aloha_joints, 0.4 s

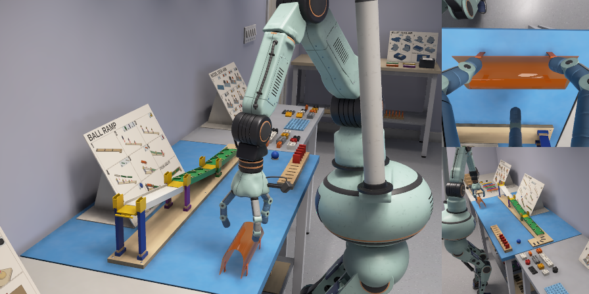R joints -61 29 117 -14 31 12, 190 380 98, 0 -1 -100, 49 87 -1, 97, tips 0 -56 147, 49 28 147, -49 28 146. Torso joints 272. Base. Camera -101 1548 679, 29 -91 -30, -95 -30 2
[-1.061, 0.506, 2.050, -0.241, 0.538, 0.204, 0.68, 0.000, -0.056, 0.147, 0.049, 0.028, 0.147, -0.049, 0.028, 0.146, 0.272, 0.000, 0.000, 0.000]

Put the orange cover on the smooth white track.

[-1.051, 0.571, 2.050, -0.269, 0.473, 0.226, 0.68, 0.000, -0.057, 0.147, 0.049, 0.028, 0.147, -0.049, 0.029, 0.146, 0.272, 0.000, 0.000, 0.000]
